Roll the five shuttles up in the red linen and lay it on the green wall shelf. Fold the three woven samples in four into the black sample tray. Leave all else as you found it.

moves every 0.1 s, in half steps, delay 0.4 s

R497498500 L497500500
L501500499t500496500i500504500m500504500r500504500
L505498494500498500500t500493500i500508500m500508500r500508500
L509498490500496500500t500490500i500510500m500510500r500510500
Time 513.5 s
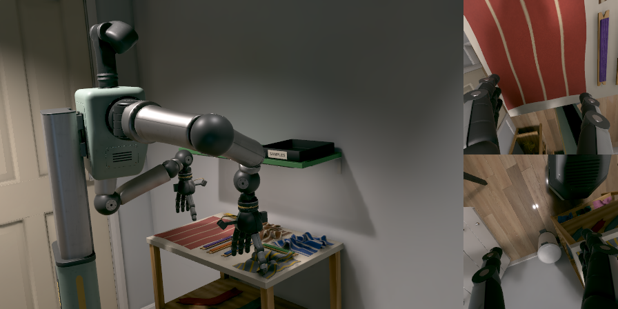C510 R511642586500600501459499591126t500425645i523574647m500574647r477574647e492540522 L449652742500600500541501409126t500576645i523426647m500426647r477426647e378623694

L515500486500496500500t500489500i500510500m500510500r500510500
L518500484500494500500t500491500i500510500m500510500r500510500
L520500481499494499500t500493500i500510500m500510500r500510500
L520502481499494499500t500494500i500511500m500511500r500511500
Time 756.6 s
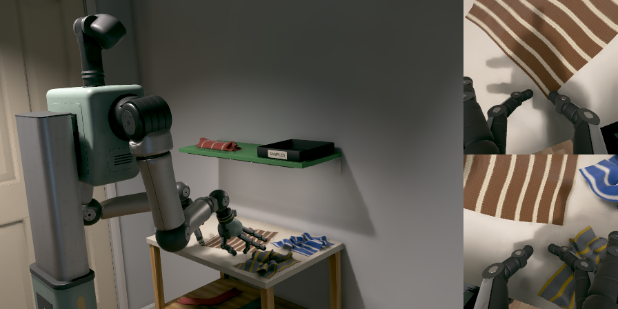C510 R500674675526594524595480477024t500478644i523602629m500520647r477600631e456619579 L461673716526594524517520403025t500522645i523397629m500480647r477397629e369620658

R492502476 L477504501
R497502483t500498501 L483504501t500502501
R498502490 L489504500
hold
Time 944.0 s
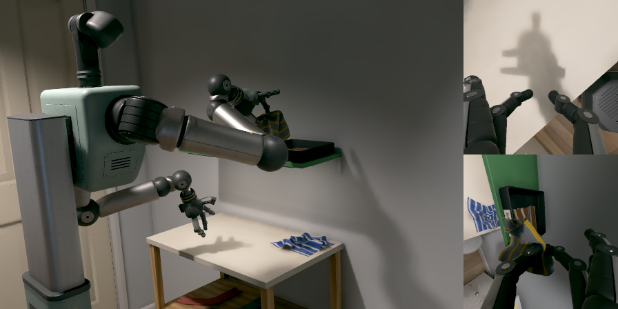C510 R534546668563551559537414535000t500494645i523578645m500511647r477589640e527563576 L468658701527593526484531406025t500522645i523403634m500480646r477397629e370619653

R550490563499500501500e437520589
R550494560499500501500
R547498558
R546502556499500499500
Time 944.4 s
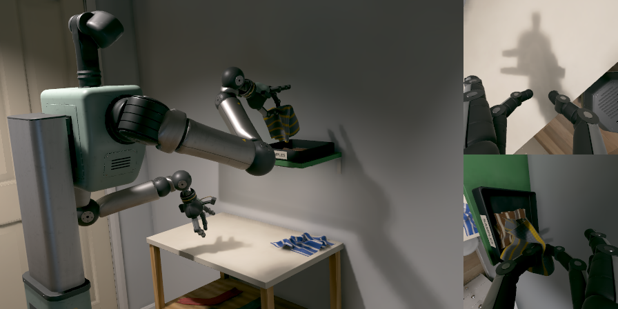C510 R545544681561554558540416537000t500494645i523577645m500511647r477589640e517569592 L468658701527593525484530406025t500522645i523403634m500480646r477397629e370619653

R543508554499500499500
R538510547500500500500
R533508538
R522504526
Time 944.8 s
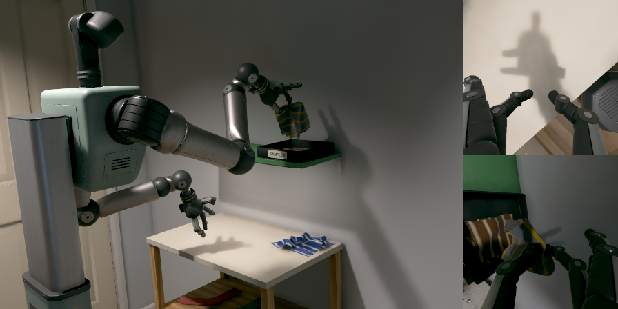C510 R557544695560556557541417538000t500494645i523578645m500511647r477589640e502571610 L468658701527593525484530406025t500522645i523403634m500480646r477397629e370619653

R513502515501500499500
R504498504
hold
hold
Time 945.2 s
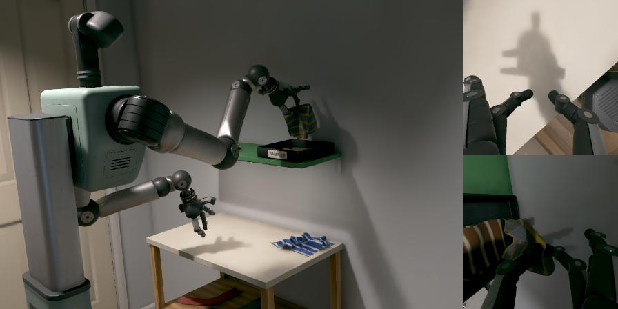C510 R564548704560557556542418539000t500494645i523577645m500511647r477589640e493568619 L468658701527593525484530406025t500522645i523403634m500480646r477397629e370619653

hold
hold
hold
R500498494
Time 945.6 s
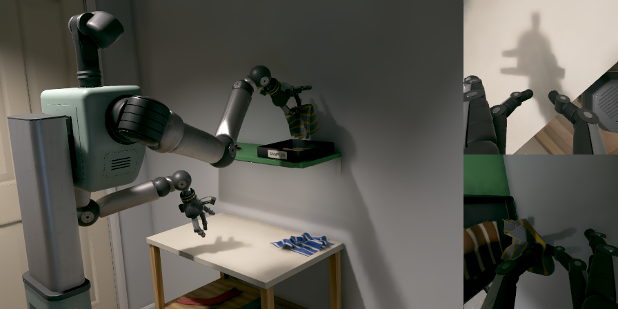C510 R565548705560557556541418539000t500494645i523578645m500511647r477589640e492568620 L467658701527593525484530406025t500522645i523403634m500480646r477397629e370619653

R498498493
hold
hold
hold
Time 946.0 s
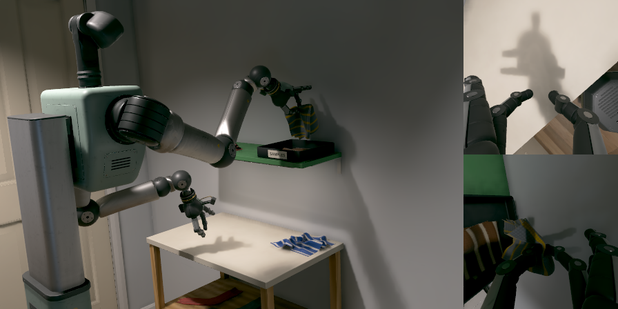C510 R565548705560557556541418539000t500494645i523578645m500511647r477589640e492568620 L467658701527593525484530406025t500522645i523403634m500480646r477397629e370619653

hold
hold
hold
R500502497
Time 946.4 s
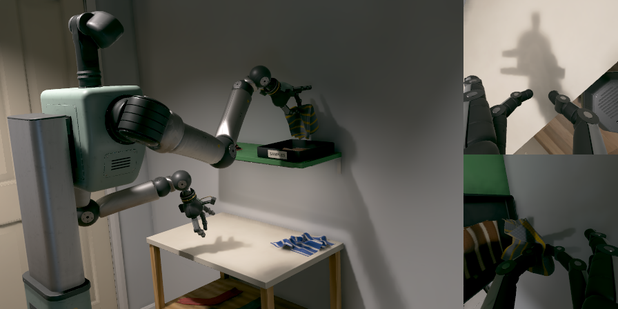C510 R565548705560557556541418539000t500494645i523577645m500511647r477589640e492568619 L468658701527593525484530406025t500522645i523403634m500480646r477397629e370619653

R500508497
R501516499
R504520501501500499500
R504524504
R504524504501500499500
R504522504503500497500
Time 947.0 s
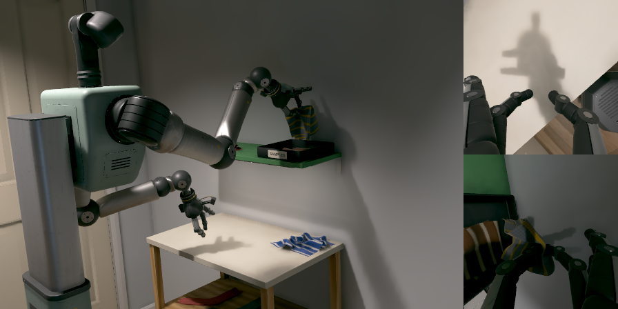C510 R565550705560557556541418539000t500494645i523578645m500511647r477589640e491569619 L468658701527593525484530406025t500522645i523403634m500480646r477397629e370619653

R504520504504500496500
R507516504e490512496
R507514504503500497500e498508496
R504510501
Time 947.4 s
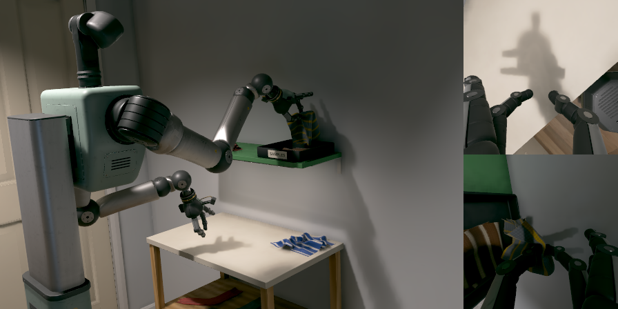C510 R567556706561556557540417538000t500494645i523578645m500511647r477589640e488572620 L468658701527593525484530406025t500522645i523403634m500480646r477397629e370619653

R501506501
R500500500503500500500
hold
hold
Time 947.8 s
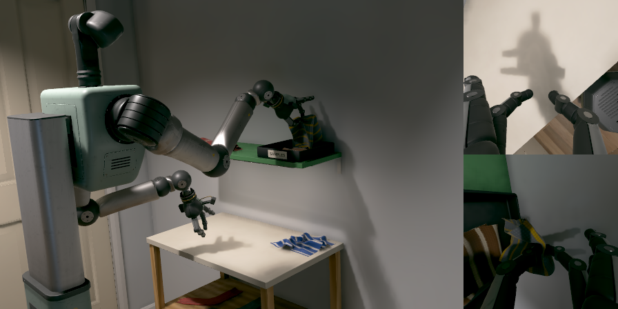C510 R568559708562553558539415537000t500494645i523577645m500511647r477589640e487575619 L468658701527593525484530406025t500522645i523403634m500480646r477397629e370619653

hold
hold
hold
hold
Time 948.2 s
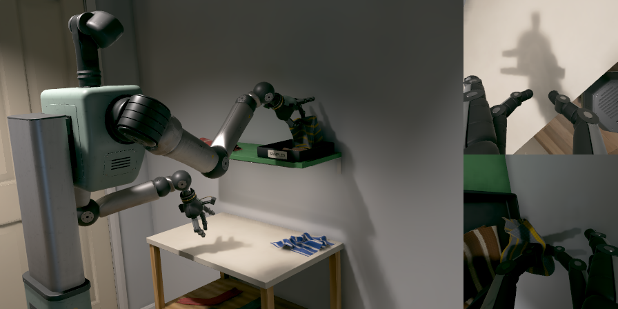C510 R569560708562553558539415536000t500494645i523577645m500511647r477589640e486575619 L467658701527593525484530406025t500522645i523403634m500480646r477397629e370619653

R496500493497500503500
R491502489496500504500
R487504485492500506500
R484508482490500507500
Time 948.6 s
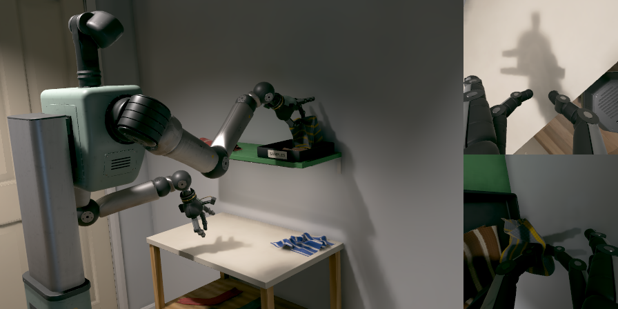C510 R569560708562553558539415536000t500494645i523578645m500511647r477589640e486575619 L468658701527593525484530406025t500522645i523403634m500480646r477397629e370619653

R485508481490500510500
R482510481489500512500
R482508481488500513500
R484508479488502513500
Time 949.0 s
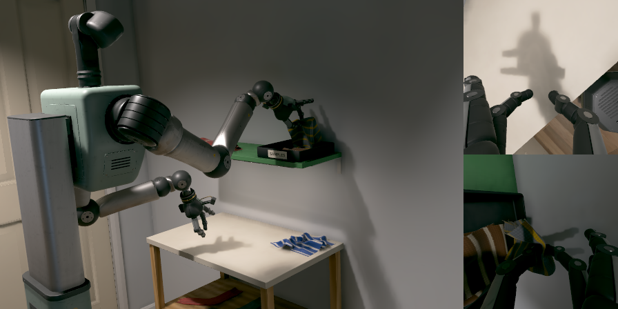C510 R566561706559558556542419540000t500494645i523577645m500511647r477589640e488575618 L468658701527593525484530406025t500522645i523403634m500480646r477397629e370619653

R484508479489502512500
R482508481489500512500
R482508481488500513500
R482508481488500513500
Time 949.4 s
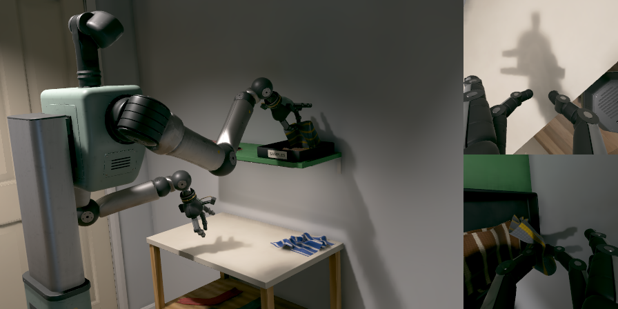C510 R562564702554568550550427546000t500494645i523577645m500511647r477589640e494572616 L468658701527593525484530406025t500522645i523403634m500480646r477397629e370619653

R482510481489500512500
R484510482489500512500
R485510484490500510500
R487508485492500509500
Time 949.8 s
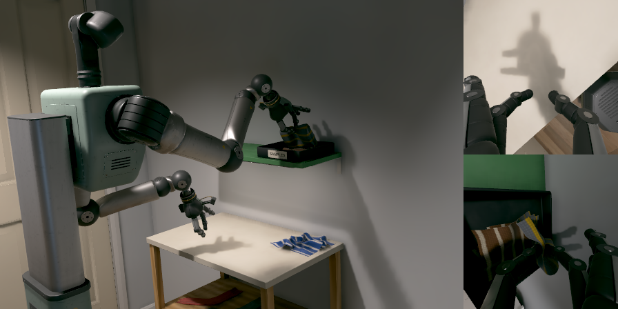C510 R558566698547577544556436552000t500494645i523577645m500511647r477589640e498570614 L468658701527593525484530406025t500522645i523403634m500480646r477397629e370619653

R490506488493500507500
R493502490496500504500
hold
R497498497
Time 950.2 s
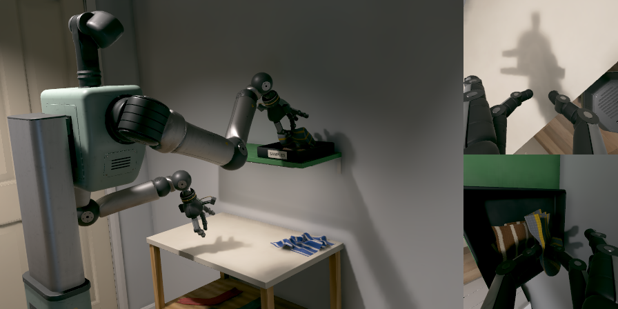C510 R555569695541583538561444557000t500494645i523577645m500511647r477589640e501568612 L468658701527593525484530406025t500522645i523403634m500480646r477397629e370619653

hold
hold
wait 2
R497500494497500503500
R494504492496500504500
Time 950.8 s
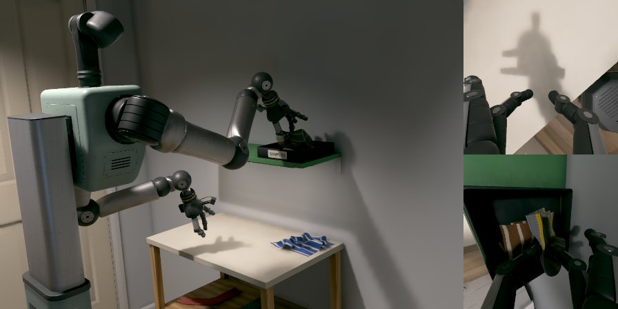C510 R554569695539584536562446558000t500494645i523577645m500511647r477589640e502568612 L468658701527593525484530406025t500522645i523403634m500480646r477397629e370619653

R490506488495500506500
R487510485493500507500
R487510485492500509500
R487510485492500509500
R485508486493500507500
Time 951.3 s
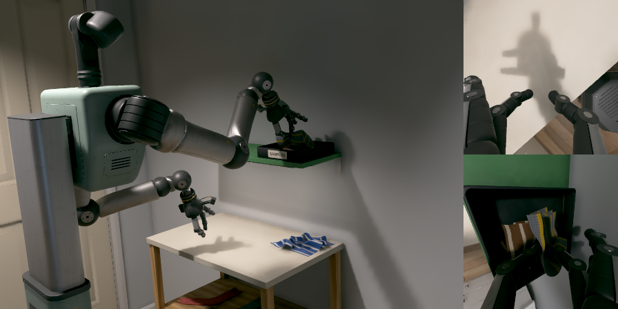C510 R553571693537587534563450559000t500494645i523577645m500511647r477589640e502567612 L468658701527593525484530406025t500522645i523403634m500480646r477397629e370619653

R488508489495500506500
R493506490496500504500
R494502492496500504500
hold
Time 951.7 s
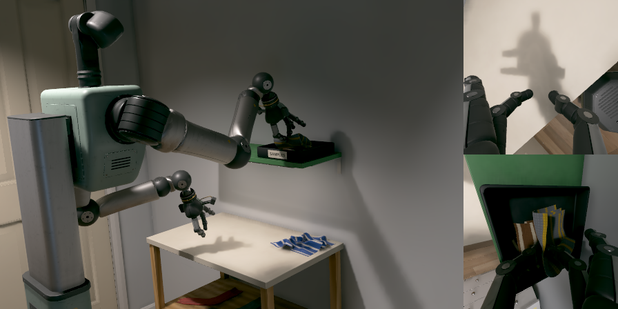C510 R550573691531590529566457562000t500494645i523577645m500511647r477589640e504567611 L468658701527593525484530406025t500522645i523403634m500480646r477397629e370619653

R497498497
hold
hold
hold
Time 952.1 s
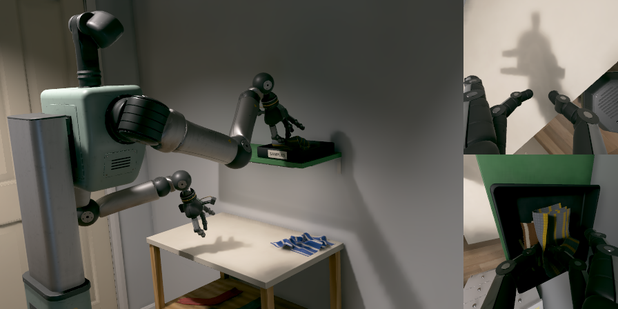C510 R549574690529592526567461563000t500494645i523577645m500511647r477589640e504567611 L468658701527593525484530406025t500522645i523403634m500480646r477397629e370619653

R497498497503500497500
R496496496508500494500
R494494492511500491500
R493494490512500487500
R494496492512500487500
R494496495511500488500
